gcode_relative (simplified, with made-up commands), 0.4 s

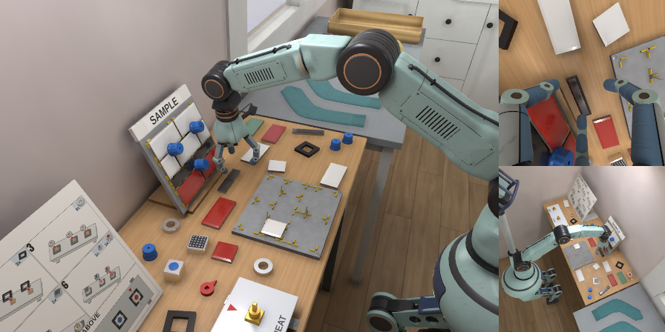R 600 -79 67, -7 -12 -99, -65 76 -5, 75, tips 0 -46 146, 40 23 146, -40 23 147. Base. Camera 213 735 732, 31 -73 -61, -92 -39 -1

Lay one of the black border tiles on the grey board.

G91 G1 X18.4 Y-17.8 Z-8.7 A-0.9 B-0.4 C4.3 S76.0
